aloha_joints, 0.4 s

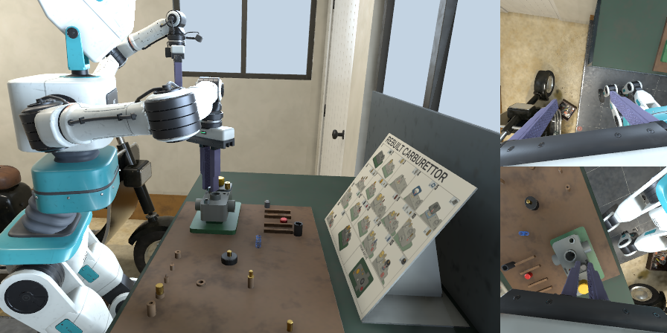R joints 101 38 -90 113 -79 92 -147, 398 -131 111, 0 0 -100, -68 74 0, 18. L joints 169 66 -136 98 -59 115 -153, 336 414 318, 0 0 -100, 0 -100 0, 128. Torso joints 299. Base. Camera 293 -1062 455, 21 93 -29, 98 -22 2
[2.956, 1.145, -2.377, 1.704, -1.028, 2.013, -2.677, 1.00, 1.765, 0.662, -1.577, 1.971, -1.387, 1.612, -2.572, 0.14, 0.299, 0.000, 0.000, 0.000]

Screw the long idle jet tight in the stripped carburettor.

[2.955, 1.145, -2.377, 1.704, -1.027, 2.013, -2.677, 1.00, 1.765, 0.663, -1.577, 1.971, -1.387, 1.612, -2.573, 0.00, 0.299, 0.000, 0.000, 0.000]
